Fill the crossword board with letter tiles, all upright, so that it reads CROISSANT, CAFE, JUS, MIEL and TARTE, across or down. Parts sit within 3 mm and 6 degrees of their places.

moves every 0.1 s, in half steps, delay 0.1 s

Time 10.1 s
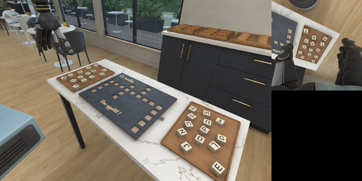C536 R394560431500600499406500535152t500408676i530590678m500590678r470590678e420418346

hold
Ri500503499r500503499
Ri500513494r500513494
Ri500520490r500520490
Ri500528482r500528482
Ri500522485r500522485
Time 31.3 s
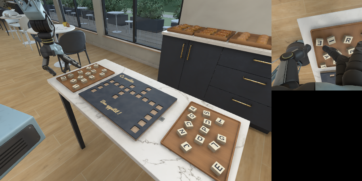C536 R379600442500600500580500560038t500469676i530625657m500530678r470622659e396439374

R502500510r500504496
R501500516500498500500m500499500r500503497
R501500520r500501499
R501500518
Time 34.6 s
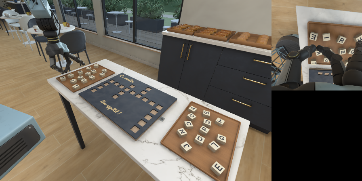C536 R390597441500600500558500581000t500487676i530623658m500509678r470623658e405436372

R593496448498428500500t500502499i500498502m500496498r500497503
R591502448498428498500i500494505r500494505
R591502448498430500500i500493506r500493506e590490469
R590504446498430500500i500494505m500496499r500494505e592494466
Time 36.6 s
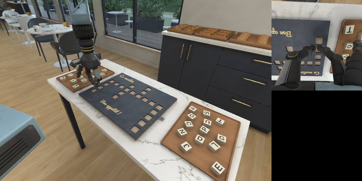C536 R443599411500600500426500567008t500482676i530619662m500514678r470619662e455432351

R479470532
R466472548t500496500r500502498
R454474565
R446478576
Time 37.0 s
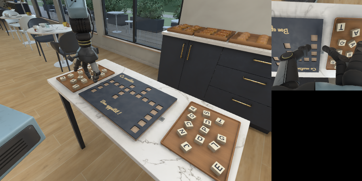C536 R440594415500600500426500567036t500469676i530624657m500529678r470623657e453430351

R443482581
R448488574
R456490562
R467492546
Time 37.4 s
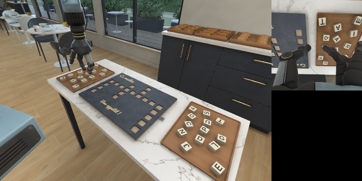C536 R427589433500600499426500567038t500468676i530624657m500530678r470625656e448434359

R479494530
R491498516
hold
hold
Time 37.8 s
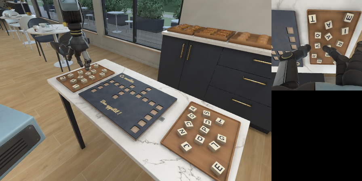C536 R422588440500600500426500568038t500468676i530624657m500530678r470625657e445436363

R500498500
hold
hold
R494502499500506500500
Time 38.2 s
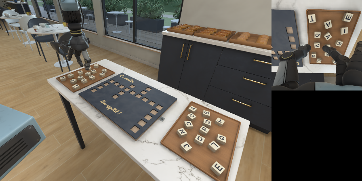C536 R422588441500600500426500567038t500468676i530624657m500530678r470625657e445436363

R486504498500516500500
R472508501500532500500
R460510501500546500500e462498517
R445514501500562500500e446498519
